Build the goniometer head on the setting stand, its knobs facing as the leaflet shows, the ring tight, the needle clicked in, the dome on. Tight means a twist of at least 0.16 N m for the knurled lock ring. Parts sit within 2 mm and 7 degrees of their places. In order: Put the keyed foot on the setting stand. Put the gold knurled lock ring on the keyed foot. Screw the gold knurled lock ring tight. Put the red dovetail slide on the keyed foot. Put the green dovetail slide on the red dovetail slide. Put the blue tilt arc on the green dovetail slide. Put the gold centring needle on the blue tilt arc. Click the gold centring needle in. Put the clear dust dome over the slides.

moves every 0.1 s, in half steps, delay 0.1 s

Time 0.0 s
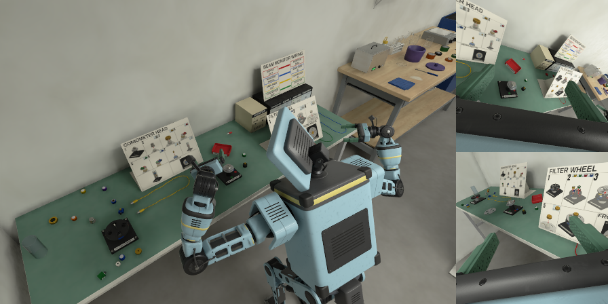C542 R661742547404520518518501598110e722790485 L480696451500527596590457513110e467752370

hold
B501501500
B503504501
B505509503
B508513505
B511517506
B513521506
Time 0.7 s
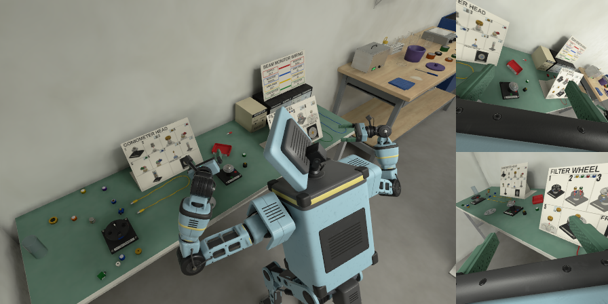C542 R655742548403520517517501599110e714790487 L475696450499527596590458513110e461752369

B515525507
B517528509
B519530510
B521533510
B522535511
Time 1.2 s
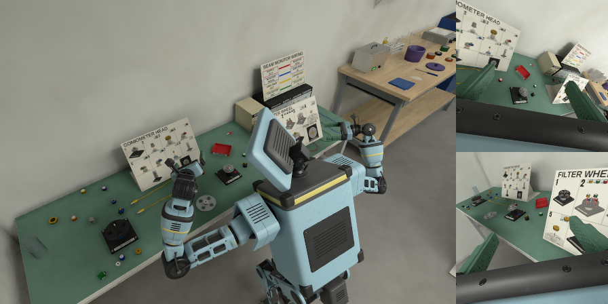C542 R636742550403520514514501599110e699790491 L459696448496527596589457516110e448752366

B522536512
B523537512
B523538512
B524538512
B523537512
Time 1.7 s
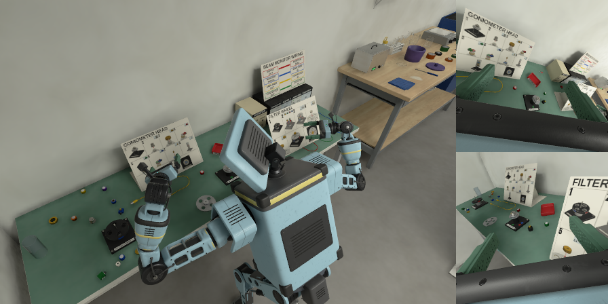C542 R603742553402520509510501600110e666790498 L431696442491528596588458520110e423752359

B522536511
B522535511
B521532510
B519530510
B517527509
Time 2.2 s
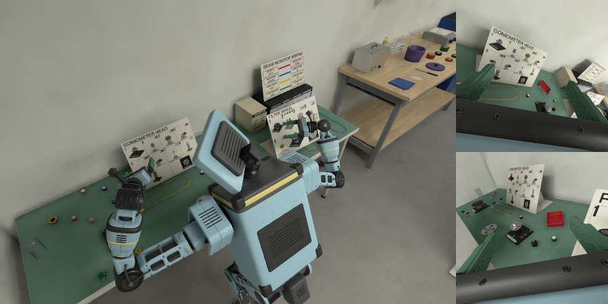C542 R577742555402520505506501600110e645790501 L409696437488527595587457524110e407752355

B515524508
B512521506
B510517505
B508512504
B506508503
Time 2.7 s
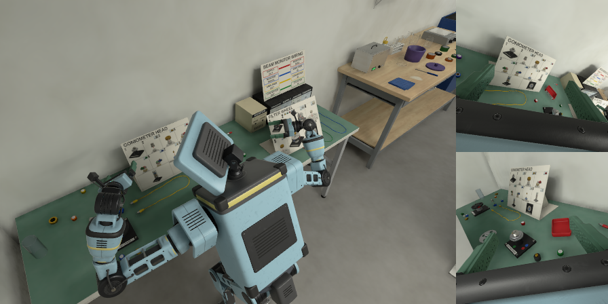C542 R557742555402520503503501600110e626790503 L393696432485527595587457526110e393752350

B503504501
hold
hold
hold
hold
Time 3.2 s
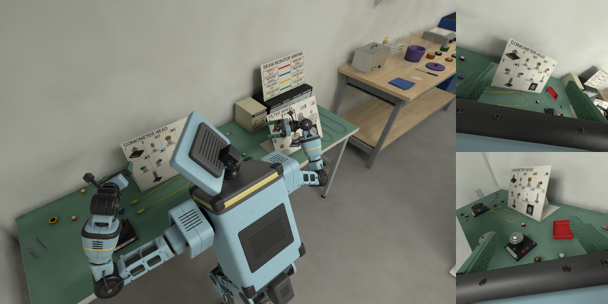C542 R555742555402520502502501600110e625790503 L392696432484527595587457526110e391752349

hold
hold
hold
L496530495497498501460
L493564489496496500460
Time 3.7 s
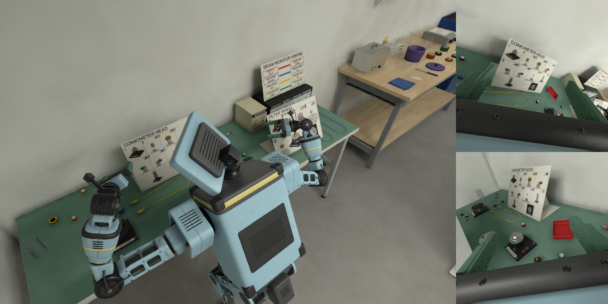C542 R555742555402520502502501600110e625790503 L392699432484528595586458527102e391754350

L488588485491494499460
L484602483488494500464
L484608483488494500500
L484608483487494499500
L482608484484496499500
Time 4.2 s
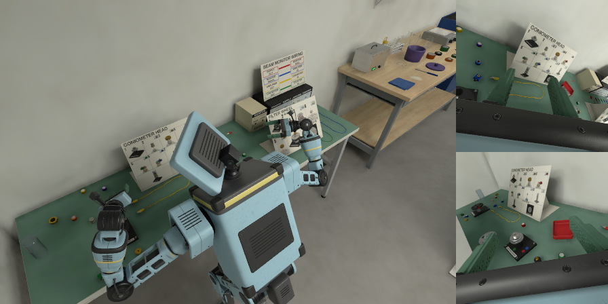C542 R555742555402520502502501600110e625790503 L387726427479537590584460536052e396780356

L478610486482496498500
L474608493478500498500e551556486
L469600497473504498500e545526464
L460580511468504499500
L454558528467502501500
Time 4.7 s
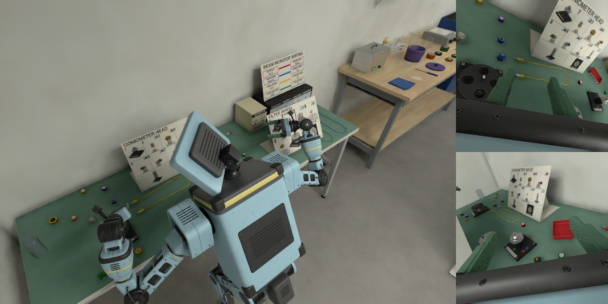C542 R555742555402520502502501600110e625790503 L379753426480557580584468543052e407792352

L451550550471492506500
L447552564476478509500
L450552566480468509500
L456548564485466509500
L460544562489466510500
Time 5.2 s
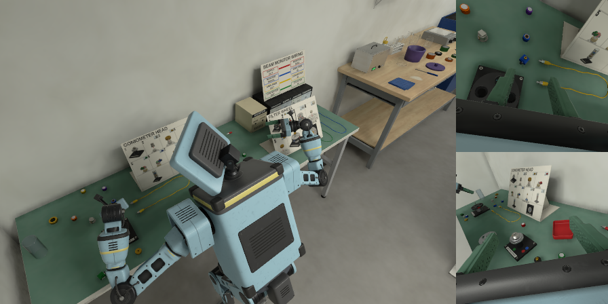C542 R555742555402520502502501600110e625790503 L367767440466571562577483562052e401780350

L462542559492466509500
L473530544496474507500
L482520529498480503500e475390503
L486516522498484503500e481354507
L485516517498484503500e489338521
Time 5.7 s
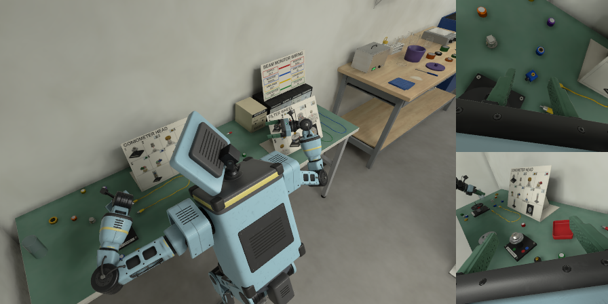C542 R555742555402520502502501600110e625790503 L358776453447572545559493581052e390746351

L482516517496482502500
L479522527496480502500e492366577
L475528536495476504500e490388609
L479530539495476504500
L485524533495480504500
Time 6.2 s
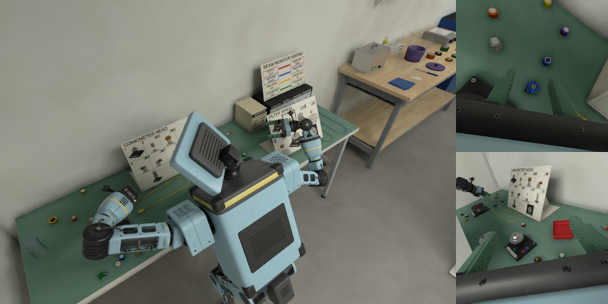C542 R555742555402520502503501600110e625790503 L353783461436571530542499591052e387713373

L490514517496486502500
L496504507
hold
hold
hold
L507472485500510500500
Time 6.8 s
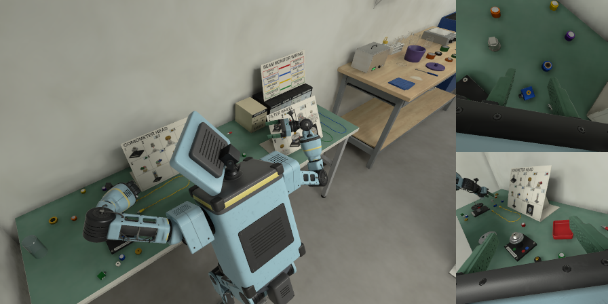C542 R555742555402520502502501600110e625790503 L351785464434571525536500593052e386711381

L512444472501518498500
L517424461501526498500e515552387
L517418457498530499500e509604381
L511424455498532499500e507642401
L503432457500532500500
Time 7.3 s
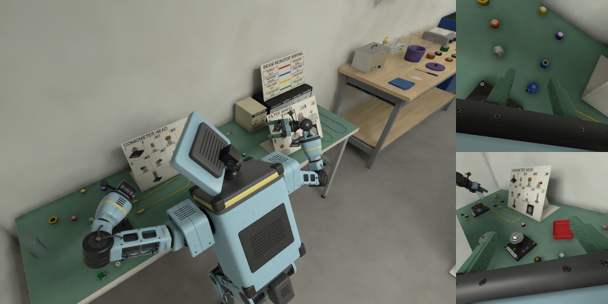C542 R555742555402520502502501600110e625790503 L355770455440571536552500585052e389723358

L496446457500534500500e506660475
L479468454501536503500e512648496
L457500455502536504500e520622503
L440528468502536504500e521590504
L429552482501536503500e516556505
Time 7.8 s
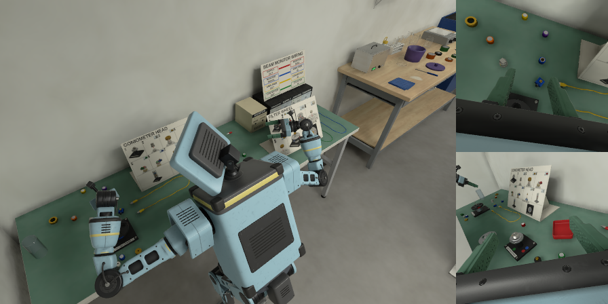C542 R555742555402520502502501600110e625790504 L349759442457570557580500561052e393768351

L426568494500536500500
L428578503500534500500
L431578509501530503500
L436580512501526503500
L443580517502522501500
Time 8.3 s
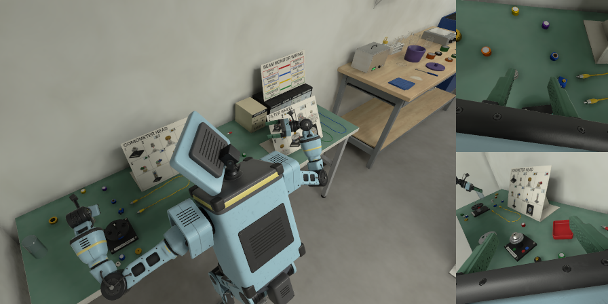C542 R555742555402520502502501600110e625790503 L332777442476570567594500535052e393771354

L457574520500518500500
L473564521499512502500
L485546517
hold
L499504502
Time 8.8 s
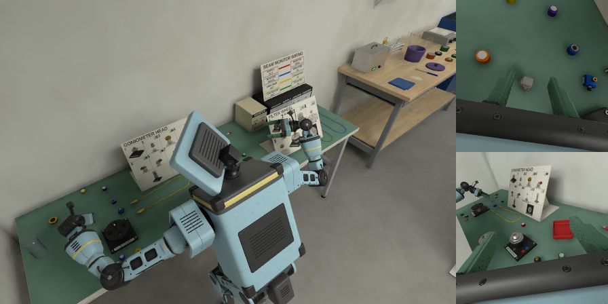C542 R555742555402520502502501600110e625790503 L322795446485570570598500521052e390774363

hold
L500500500
L502496485
L508486453e514496466
L513488433498500499500
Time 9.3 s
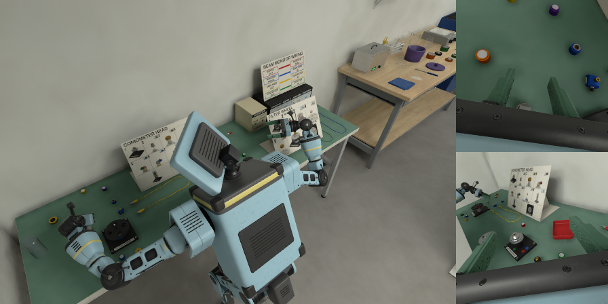C542 R555742555402520502502501600110e625790503 L322795444485570570598500521052e391774359

L513506433
L509518451
L505514477
hold
L500500500
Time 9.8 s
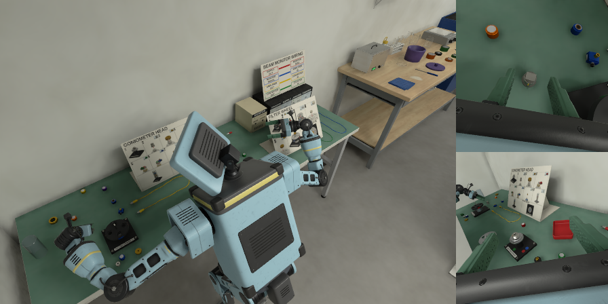C542 R555742555402520502502501600110e625790503 L324796432485570570598500521052e396776353

hold
L500512504
L498536518
L497550524
L496546521
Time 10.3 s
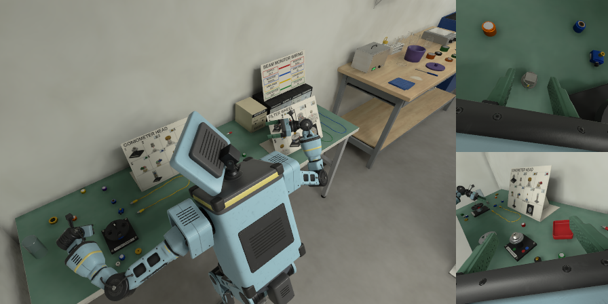C542 R555742555402520502502501600110e625790503 L324801434485570570598500521052e396776354

L498532515
L500516507
hold
hold
L500500500500500500460
L500500500500500500460
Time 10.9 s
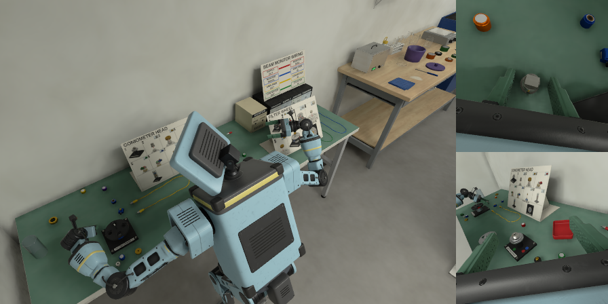C542 R555742555402520502502501600110e625790503 L324807436485570570598500521052e396779356

L500500500500500500460
hold
hold
L500500500
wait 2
L500468500
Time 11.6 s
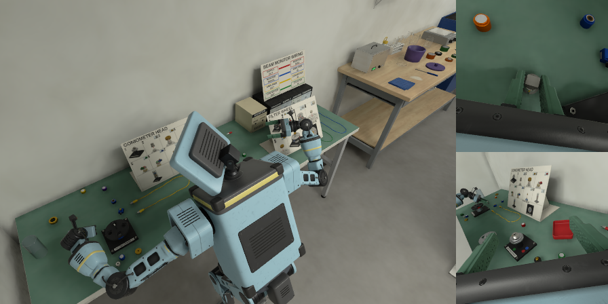C542 R555742555402520502502501600110e625790503 L324807437485570570598500521023e396779356

L500438504500502500500
L506432525497510501500
L512448545494518499500
L516452559494522499500
L526456572496522500500
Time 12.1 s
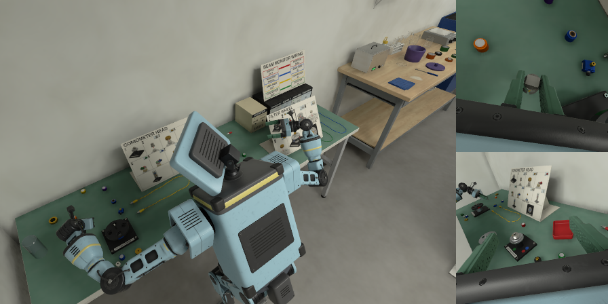C542 R555742555402520502502501600110e625790503 L325793443492572569599500512023e389771362

L541458582497520501500
L555460586497512501500
L564464579499504502500
L571468576502500501500
L574470571503498499500
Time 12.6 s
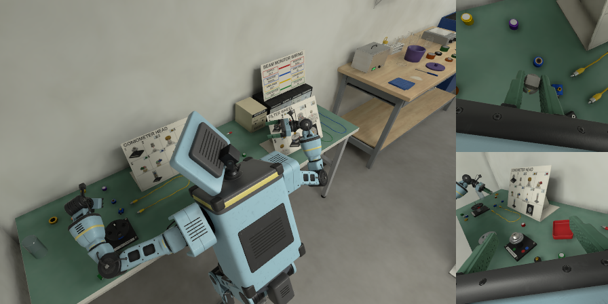C542 R555742555402520502502501600110e625790503 L337784463500574567600500500023e385771373

L577470566503498499500
L583472563503500499500
L587474558504500500500
L590476553504502500500
L590476548506504499500
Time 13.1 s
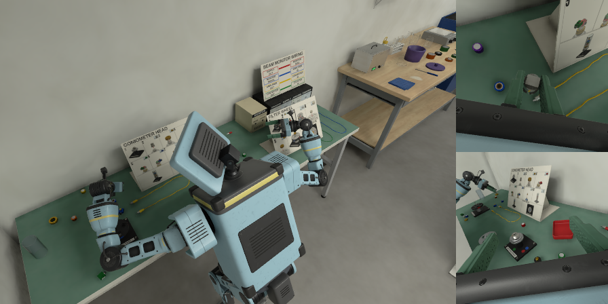C542 R555742555402520502502501600110e625790503 L358776481498573569600500502023e384773381

L585478541
L567484529503502499500
L544490520
L521494508
L506498501500502500500
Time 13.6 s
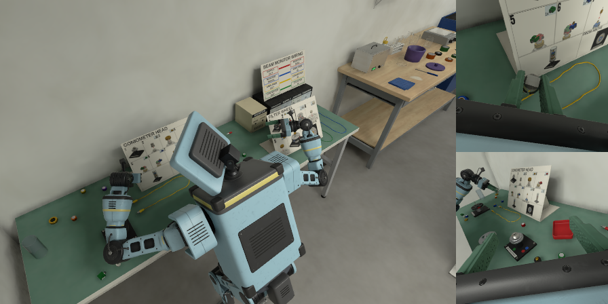C542 R555742555402520502502501600110e625790503 L378771492500571571600500500023e384775389

L500500500
hold
B498500498
B489498489
B474497473
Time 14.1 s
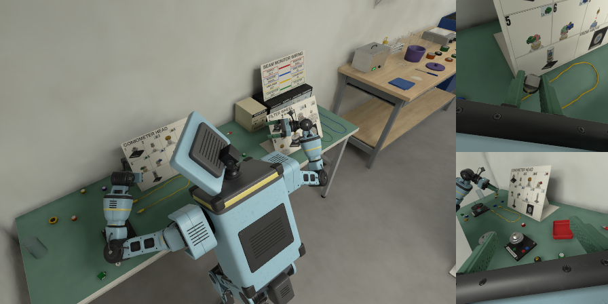C542 R555743555402520502503501600110e625790503 L378771492501571571600500499023e384775390

B459496458
B449495449
B446495446
B449495449
B458496458
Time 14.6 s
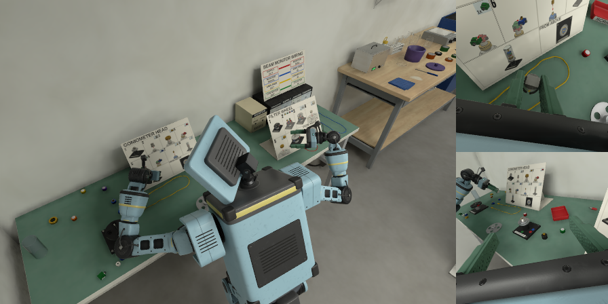C542 R591742531404520518518501598110e651790469 L406771496512571570599500483023e395775395

B472497471
B488499487
hold
hold
hold
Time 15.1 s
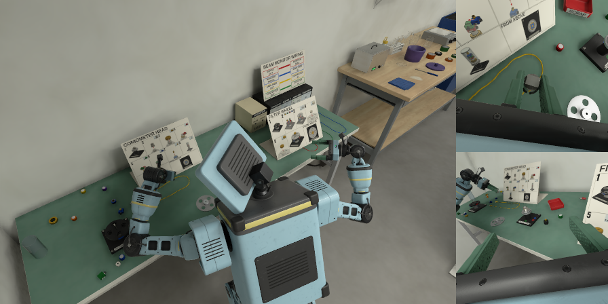C542 R610742514406520527527501596110e664790447 L423771497518571568597500474023e402775396

hold
hold
hold
hold
hold
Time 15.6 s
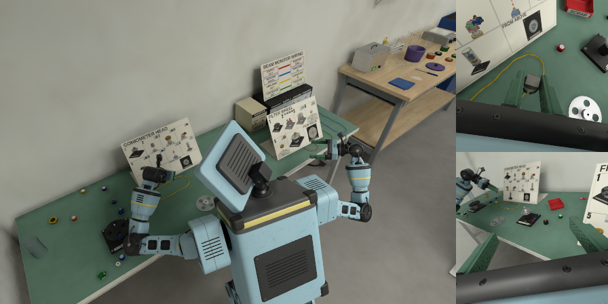C542 R609742514406520526527501596110e664790447 L422771497518571568597500475023e402775396

L527500502500492500500
L557502507500482500500
L582502508499474502500
L593500505498470499500
L597496503498468499500
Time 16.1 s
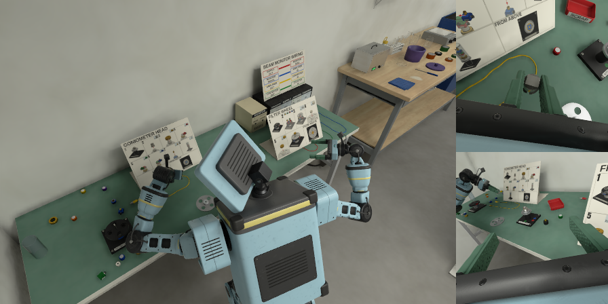C542 R609742514406520526527501596110e664790447 L436772499507571570599501489023e406778406

L596492500500468500500
L598488497500466500500e545492595
L599486492501466498500e542464596
L593480489502466501500e539436597
L591478486502466501500e547418599
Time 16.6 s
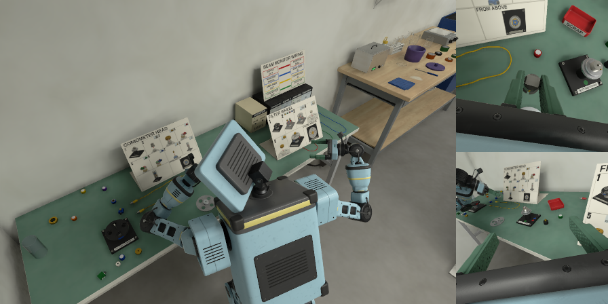C542 R609742514406520526527501596110e664789447 L460769499488571569598500518023e414775426

L581476486503470499500e543394583
L571478487503472499500e542366566
L570482494500472500500e552356557
L576486507500468500500e582364557
Re500498500 L580490526500468500500e604386552
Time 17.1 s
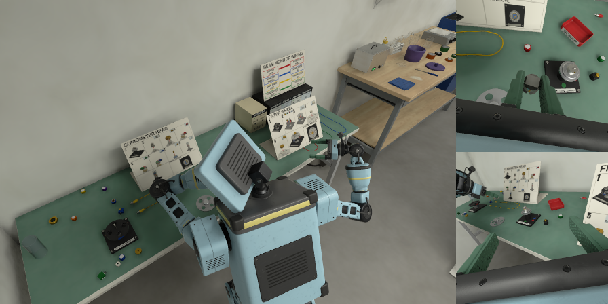C542 R609742514406520526527501596110e664790447 L484763496465569564588500548023e432737451

L577500550500474500500e604412541
L561514568498482499500e592434526
L544526581499488497500e579448516
L531536583499492497500e566464510
L522544575499494497500e555492513
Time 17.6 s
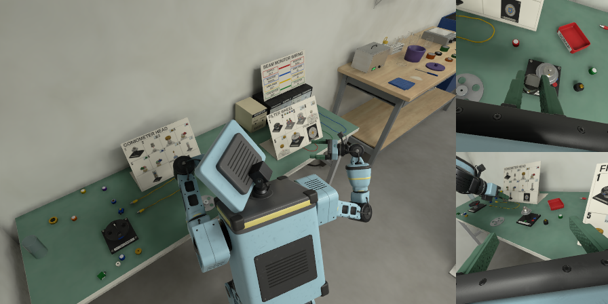C542 R609742514406520526527501596110e664790447 L500765511453569555576501564023e453721458

L514546558500498496500e536518515
L504546535499500497500
L498534518
L498522511
L500512504
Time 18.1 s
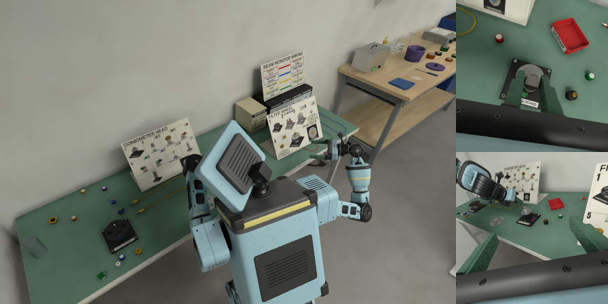C542 R609742514406520526527501596110e664790447 L503777524452570553574500567023e462724461

hold
L500502500
hold
hold
L491504511
L485508521
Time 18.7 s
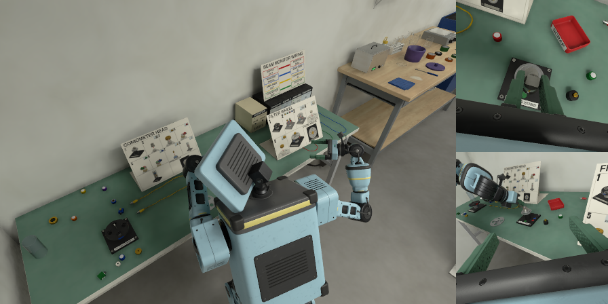C542 R609742514406520526527501596110e664790447 L503778525452570553574500567023e462724461

L481510523
L483510520
L489514514501500498500
L495518509
L498518503
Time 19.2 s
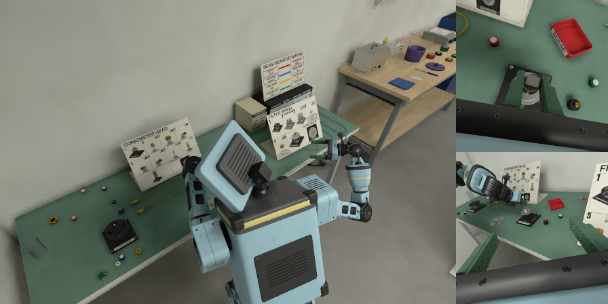C542 R609742514406520526527501596110e664790447 L498782530452570553574499567023e461727462

L500516500
L500514500
L500512500
L500508500
hold
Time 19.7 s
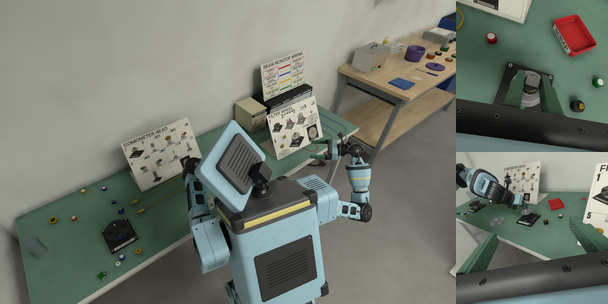C542 R609742514406520526527501596110e664790447 L498785531452570553574499567023e461729462

hold
L500502500498500499529
hold
L500500500500498500500
hold
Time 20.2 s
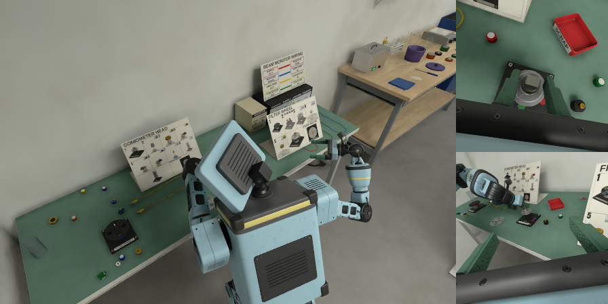C542 R609742514406520526527501596110e664790447 L498786531453570553574500567051e461729462

hold
L500500500
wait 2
L502494497
L507484493
L510470487
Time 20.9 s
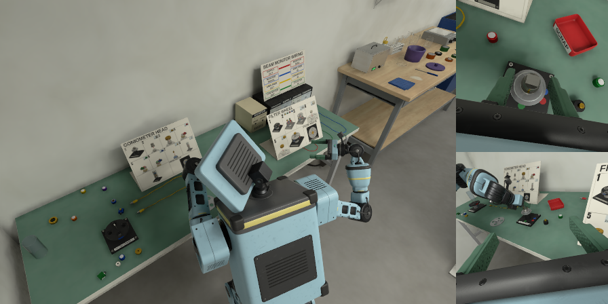C542 R609742514406520526527501596110e664790447 L499785530452570553574500568052e461729462

L515460483
L516460482
L516466482
L510476487
hold
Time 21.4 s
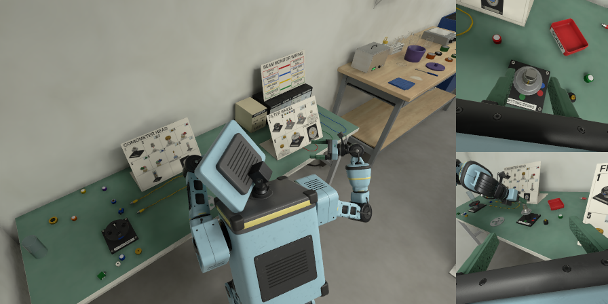C542 R609742514406520526527501596110e664790447 L503775525452570553574499567052e462723461

L500498500
hold
hold
L474498484497494498508
L446496469493488493500
L426498459488482488500e430488476
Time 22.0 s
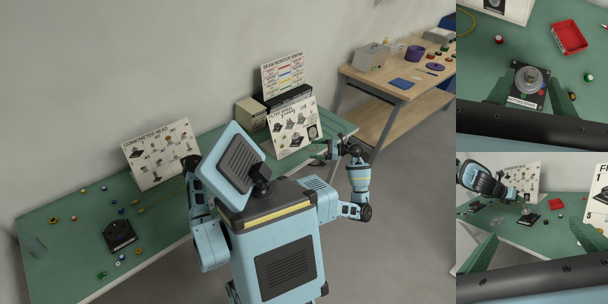C542 R610743514406520526527501596110e664790447 L499774523452572550572500570059e457723460

L416502453485480486500
L413508451486478484500
L413516451485478482500
L413520451487480483500
L415520450488480485500
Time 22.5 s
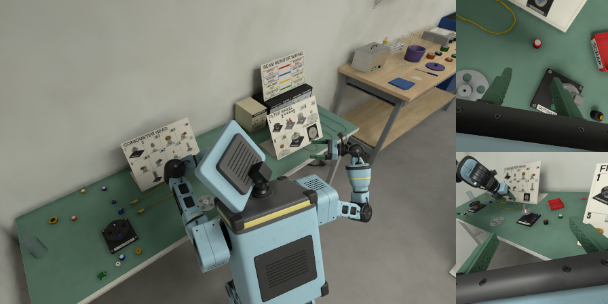C542 R609742514406520526527501596110e664790447 L476776510456584532557499582060e434724450

L416520449490478487500
L418518447491476488500
L420518446493476489500e437510442
L424518448495476490500
L439514458495480492500
